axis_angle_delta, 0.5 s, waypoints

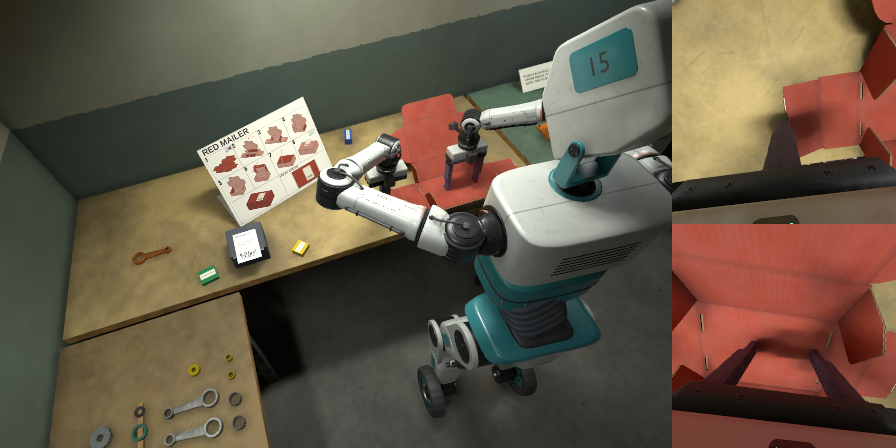R 493 -14 816, -11 -1 -99, 9 -100 0, 99. L 454 288 845, 0 1 -100, 9 -100 -1, 0. Base. Camera -380 553 1895, 60 -6 -80, -20 -98 -7

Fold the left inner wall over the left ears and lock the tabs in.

right position: -0.1 -0.1 -1.3; rotation: -0.12 0.99 0.00 0.8; gripper: 10.0
left position: 0.2 -4.5 1.2; rotation: -1.00 -0.06 0.00 13.0
base: 0.0 0.0 0.0
